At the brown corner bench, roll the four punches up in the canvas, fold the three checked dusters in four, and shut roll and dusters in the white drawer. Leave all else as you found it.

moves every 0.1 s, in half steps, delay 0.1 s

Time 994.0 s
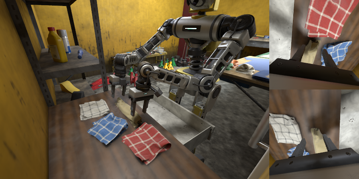C528 R474597416485599492582517555059e508554488 L503597374486599491418483446059e579564388

B502500500
hold
hold
hold
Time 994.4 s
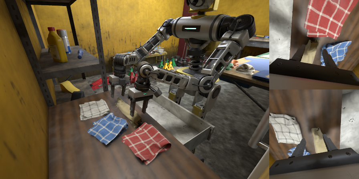C528 R473597416485599492582517555059e507554487 L502597373486599491418483446059e579564388

hold
B499500500
B494500500
B490500500
B492500500
hold
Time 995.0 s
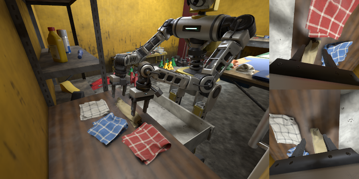C528 R475597417485599492582517555059e509554488 L504597374486599491417483446059e581564389

hold
hold
hold
hold
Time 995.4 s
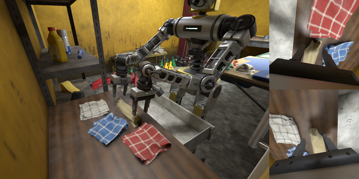C528 R476597418485599492582517555059e510554489 L505597375486599491418483446059e581564389

hold
R494516499503502495500 L491518495503500495500
R489532498505502489500 L483532490506500490503
R490538496506502487500 L483536490507500488500
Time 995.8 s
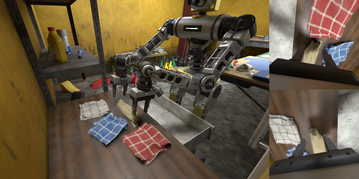C528 R475599418486599493582515555059e510553488 L504599374487599492417485446059e580564389

R492532498506502487500 L489532495507500488500
R495528497505502491500 L495530497505500491500
R498528499503500495500 L497528498503500495500
R498524499503500495500 L497524498504500498500
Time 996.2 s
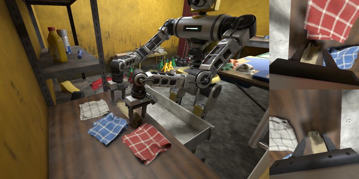C528 R473607417496600498584505554059e511551481 L502607373496600497416495445062e574558389

R499520502503500495500 L498520499504500498500
R500512500 L500512500502500497500
hold
hold
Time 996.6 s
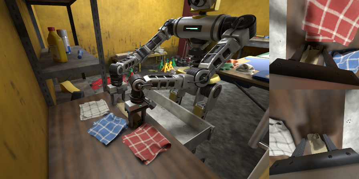C528 R473611417499600499584502555059e511550479 L501611373499600499416498445062e573557389

hold
L501502498
R499502502 L501504498
R500504500 L500506500
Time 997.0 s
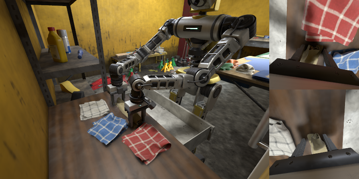C528 R473611417499600499584502555059e511551479 L501611373499600499416498445062e573557389

hold
L500504500
R499502502 L500504500
L500506500
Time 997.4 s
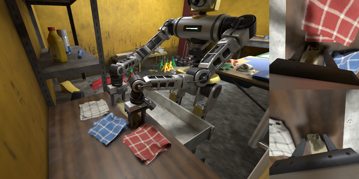C528 R473611417498600499584502555059e512551479 L501612373498600499416498445062e572557389

R500504500 L500508500
R500504500500500500491 L500508500500500500491
L500506500
R498502499
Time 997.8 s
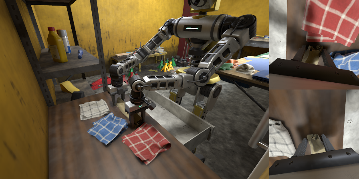C528 R473612417498600499584502555050e512551479 L502612373500600500416499445054e572556389

hold
R498504499500500500491 L497504498498500503490
hold
hold
hold
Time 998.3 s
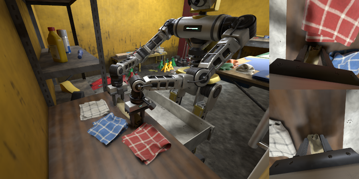C528 R473612417499600499584501555042e512551479 L502612373499600499416499446045e572557389

R498504499500500500492 L498506499500500500490
hold
R498506499500500500497 L498506496499500502500
hold
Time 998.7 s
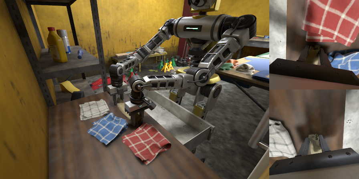C528 R473612417499600499584501554034e512550478 L502612373499600500416499446035e572556389

R497504498499500502494 L498506496499500502491
hold
hold
R498506499
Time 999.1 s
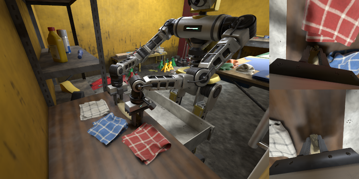C528 R473612417499600499584501554026e512550478 L502612373499600500416499446028e572557389

R498506499499500502490 L498504496499500502490
hold
hold
R495504497 L498506499
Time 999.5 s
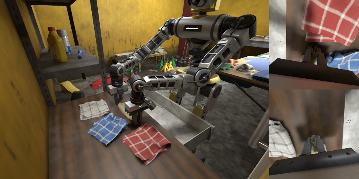C528 R474612417499600499584501555017e512551479 L502612373498600499416498446018e573557389

hold
hold
R497504498499500502492 L499506497500500500491
hold
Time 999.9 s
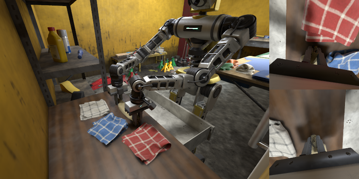C528 R474612417499600499584501555016e512551479 L502612373499600500416499446009e573557389

R497506498
hold
R496506500500500500495 L498506496499500502495
R496506500500500500495 L498504496499500502495
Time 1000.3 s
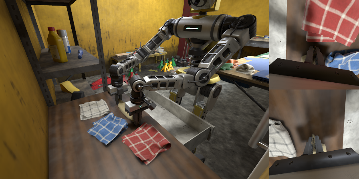C528 R474612417499600499584502555006e512551479 L502612373499600500416499446006e572557389

R496504500 L498506496
hold
R497506501
hold
L498504496
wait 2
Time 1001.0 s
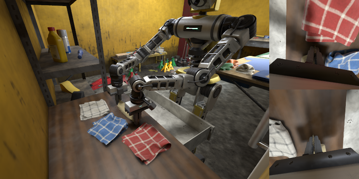C528 R473612417499600499584502555006e512551479 L502612373498600500416498446006e573557389

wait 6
R498502499 L498502499500500500500
hold
hold
hold
R500500500 L500500500500500500500
hold
hold
hold
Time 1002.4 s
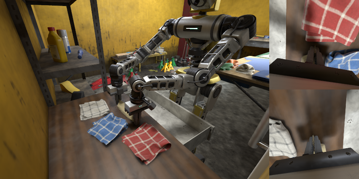C528 R473612417499600499584502555005e512551479 L501612373499600500416499446006e573557389

L500500500500500500509
hold
L500502500500500500490
hold
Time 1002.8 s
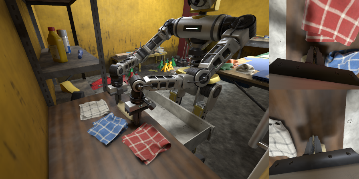C528 R473612417499600499584502555005e512551479 L502612373499600500416499446007e573557389

hold
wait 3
L499498497499500502500
R499500502499500502500 L499496497496500502500
R499492502497500505500 L499488497495498504500
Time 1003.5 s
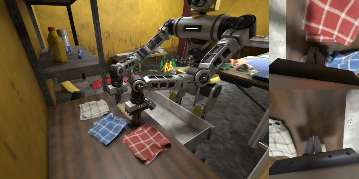C528 R473612417499600499584502555005e512551479 L501612373498600499416498446005e573557389

R499482502496502507500 L501480498495498504500
R500470500495500509500 L503470499493500507500
R502462501493500512500 L503462502493500512500
R506458506492500514500 L507458504491500515500
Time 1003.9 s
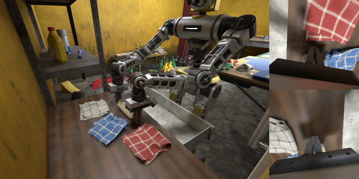C528 R473608417494600496584507554005e511552483 L502608373494600495417493445005e575560389

R509460508492500514500 L512460507492500514500
R517474510491500511500 L516472512493500512500
R522486514492500509500 L522486514494500510500
R531496522496500507500 L532494520496502507500
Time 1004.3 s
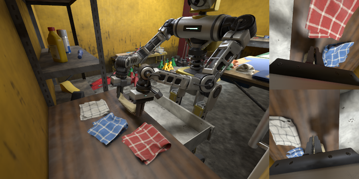C528 R475600419484598490582519553005e511555491 L504600374484598489418480446005e582565390

R542498528497500505500 L542496528497500505500
R552498534498500503500 L552500534498500503500
R557498537498500503500 L557500537498500503500
R558498535498500503500 L557500537498500503500
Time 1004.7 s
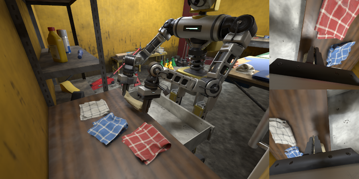C528 R486600425479597486581525553005e514562503 L514599381479597486419475447005e595573393

R557500537498500503500 L557500537498500503500
R555504536500500500500 L554502535500500500500
R554506535502500497500 L552506534502500497500
R552512534504500493500 L551512531504500493500e537514520
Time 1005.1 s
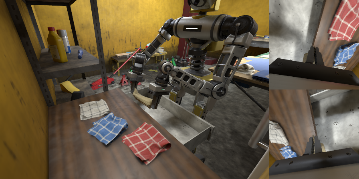C528 R497600432477596485581527552005e517564510 L525599388477596485419473447005e603577395

R550518533504502493500 L551518531504502493500e539514521
R550522533504502493500 L548522532504502493500
R551526531505500491500 L548526532504500493500
R548530532505500491500 L547530531505502491500
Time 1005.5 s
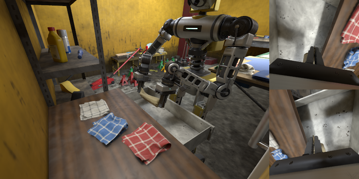C528 R508604440482598488583522552005e522567516 L536603395482598488418478447005e612580399

R547532531504502493500 L543530529505502491500
R543530529504502493500 L541530525504500493500
R541528525504500493500 L539528524504500493500
R539528524504500493500 L536528525504502493500
